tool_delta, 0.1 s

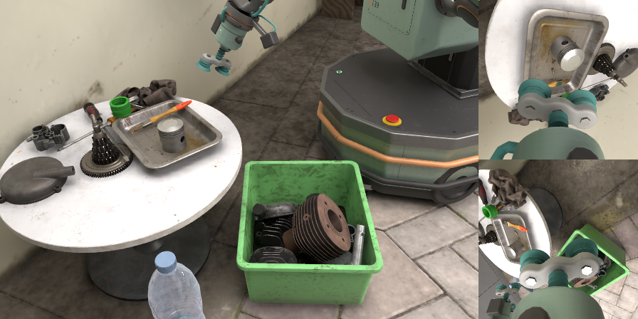R 17 278 1097, -39 88 -26, 66 47 59, 40. L -76 361 771, -52 85 -6, -73 -48 -49, 40. Camera 853, -4 61 79, 100 6 0

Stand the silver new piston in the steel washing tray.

done
